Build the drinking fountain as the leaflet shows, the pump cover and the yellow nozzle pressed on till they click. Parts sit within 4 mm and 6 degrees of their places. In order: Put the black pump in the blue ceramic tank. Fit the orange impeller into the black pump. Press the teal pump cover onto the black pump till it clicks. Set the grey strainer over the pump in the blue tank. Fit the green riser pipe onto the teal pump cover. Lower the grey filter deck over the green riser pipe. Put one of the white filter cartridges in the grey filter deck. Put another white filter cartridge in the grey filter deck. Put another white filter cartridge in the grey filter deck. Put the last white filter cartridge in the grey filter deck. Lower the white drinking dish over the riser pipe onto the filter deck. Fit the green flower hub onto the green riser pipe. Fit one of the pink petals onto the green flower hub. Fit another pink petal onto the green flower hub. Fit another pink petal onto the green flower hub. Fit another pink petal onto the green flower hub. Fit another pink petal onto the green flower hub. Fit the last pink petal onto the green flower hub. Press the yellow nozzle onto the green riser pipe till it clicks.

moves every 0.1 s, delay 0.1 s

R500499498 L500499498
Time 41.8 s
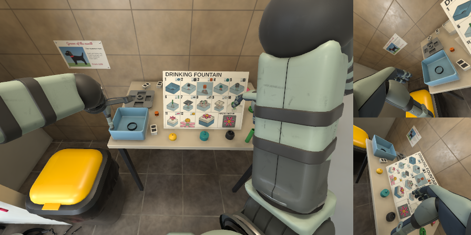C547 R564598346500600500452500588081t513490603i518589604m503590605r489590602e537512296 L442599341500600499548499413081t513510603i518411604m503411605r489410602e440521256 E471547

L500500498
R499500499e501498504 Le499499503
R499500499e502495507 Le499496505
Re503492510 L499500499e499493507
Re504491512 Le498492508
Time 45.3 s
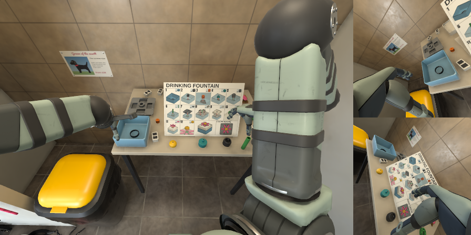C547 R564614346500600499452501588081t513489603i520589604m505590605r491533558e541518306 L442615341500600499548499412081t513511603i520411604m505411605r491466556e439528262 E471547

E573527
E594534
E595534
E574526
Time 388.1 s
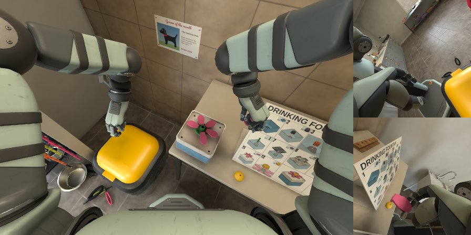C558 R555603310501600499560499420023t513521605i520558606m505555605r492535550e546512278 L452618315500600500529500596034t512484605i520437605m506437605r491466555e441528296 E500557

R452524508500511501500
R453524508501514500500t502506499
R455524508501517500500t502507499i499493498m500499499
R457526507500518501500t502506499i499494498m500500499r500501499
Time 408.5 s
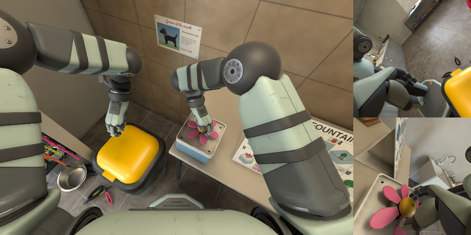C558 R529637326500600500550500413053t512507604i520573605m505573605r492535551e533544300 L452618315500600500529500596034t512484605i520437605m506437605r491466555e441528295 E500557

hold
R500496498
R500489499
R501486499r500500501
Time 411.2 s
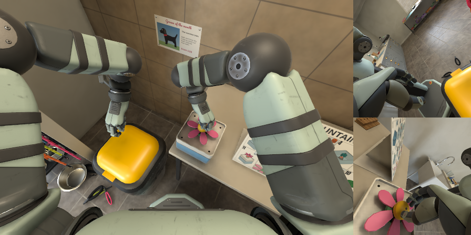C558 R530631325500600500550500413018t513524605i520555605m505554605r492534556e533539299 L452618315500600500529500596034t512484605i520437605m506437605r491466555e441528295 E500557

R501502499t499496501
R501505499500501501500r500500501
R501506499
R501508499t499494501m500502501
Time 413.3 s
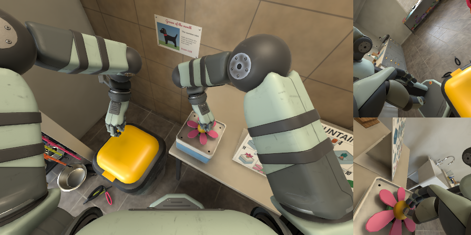C558 R530632325500600500549500413008t513531603i520550604m505552604r492535552e534540299 L452618315500600500529500596034t512484605i520437605m506437605r491466555e441528295 E500557

Rt500493502i500504501m500503501
R501498499t500493501i500506500m500505500
R501495498t500491500i500508500m500508500
R500489498t500489500i500510500m500511500
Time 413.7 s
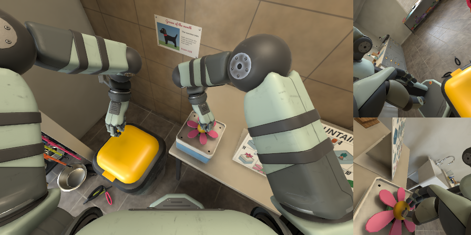C558 R530632326500600500549500413018t513524605i520555605m505555605r492534555e534540299 L452618315500600500529500596034t512484605i520437605m506437605r491466555e441528295 E500557

R501483497t500488500i500511500m500512500
R502474492t500488500i500512500m500512500
R504466487t500488500i500512500m500511500
R506461481500500499500t500489500i500511500m500511500
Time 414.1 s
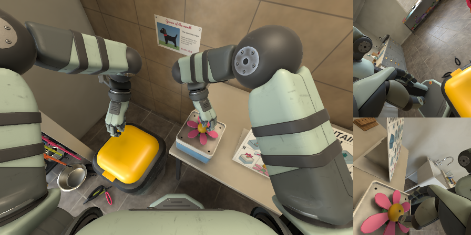C558 R530625324499600500549500413044t512511605i520568605m505568605r492534555e535535296 L452618315500600500529500596034t512484605i520437605m506437605r491466555e441528295 E500557

R507461478t500492500m500507500
R507464478
R506469480
R505475484
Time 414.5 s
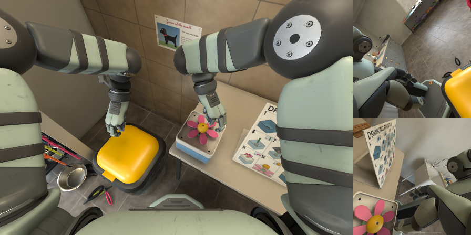C558 R532608316500600500549500413065t512501605i520578605m505578605r492534555e539521287 L452618315500600500529500596034t512484605i520437605m506437605r491466555e441528296 E500557

R504483489
R502491494
hold
hold
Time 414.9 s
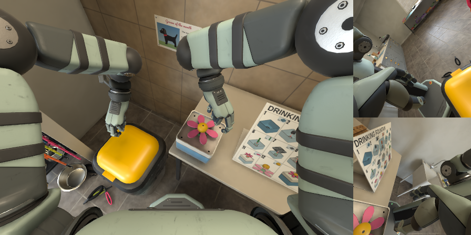C558 R534600312500600500549500413066t512500605i520578605m505578605r492534555e540515282 L452618315500600500529500596034t512484605i520437605m506437605r491466555e441528296 E500557

hold
hold
hold
hold
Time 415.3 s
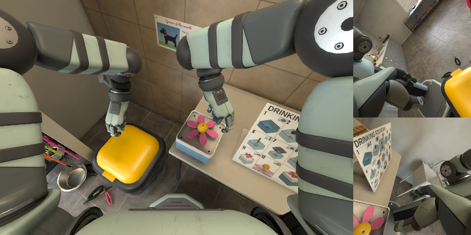C558 R534600312500600500549500413066t512500605i520578605m505578605r492534555e540515281 L452618315500600500529500596034t512484605i520437605m506437605r491466555e441528296 E500557

hold
hold
hold
hold
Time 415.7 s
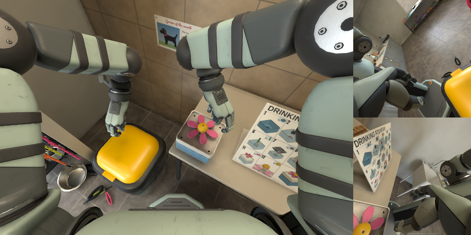C558 R534600312500600500549500413066t512500605i520578605m505578605r492534555e540515281 L452618315500600500529500596034t512484605i520437605m506437605r491466555e441528296 E500557

hold
hold
hold
hold
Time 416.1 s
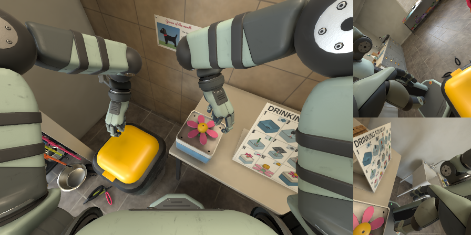C558 R534600312500600500549500413066t512500605i520578605m505578605r492534555e540515281 L452618315500600500529500596034t512484605i520437605m506437605r491466555e441528296 E500557

done
